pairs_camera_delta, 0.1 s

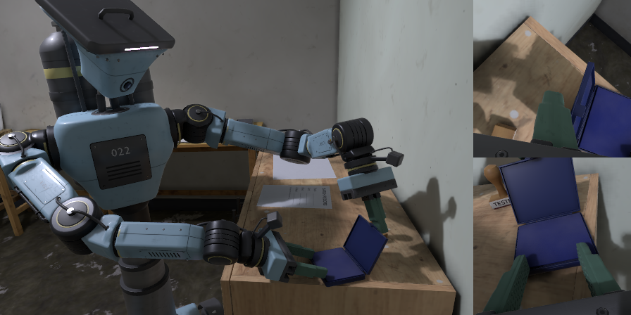R 163 221 690, 92 27 27, 18 31 -93, 55. L 307 150 698, 24 96 -15, -94 19 -29, 0. Camera 1349, -8 -94 -33

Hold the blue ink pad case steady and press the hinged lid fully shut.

R: position x=+0 y=+11 z=+3 rotation rx=-0.1 ry=-0.6 rz=+1.6 | L: position x=-11 y=-3 z=-4 rotation rx=-0.1 ry=-1.0 rz=+1.3 grip=+1
